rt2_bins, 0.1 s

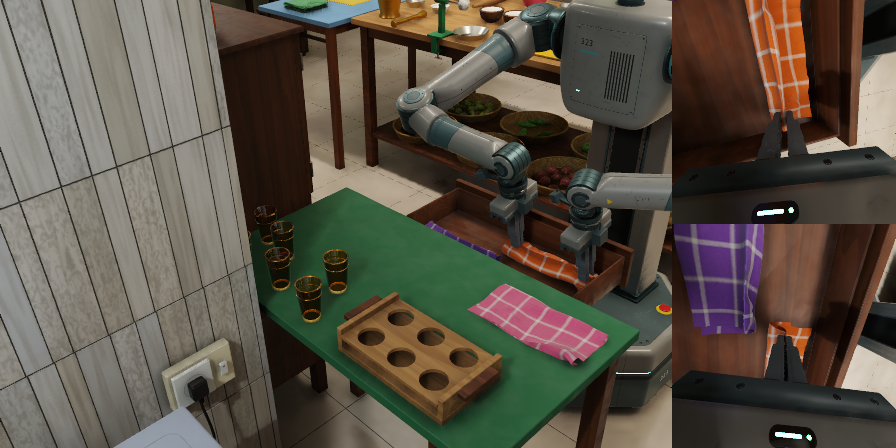R 450 2 679, -22 -1 -98, -98 1 22, 2. L 452 201 679, -22 0 -98, -98 1 22, 10. Base. Camera 1695 837 1648, -53 -67 -52, -76 65 -7

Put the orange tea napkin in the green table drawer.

0 135 128 124 128 133 128 255 135 128 123 128 133 128 244 128 128 128
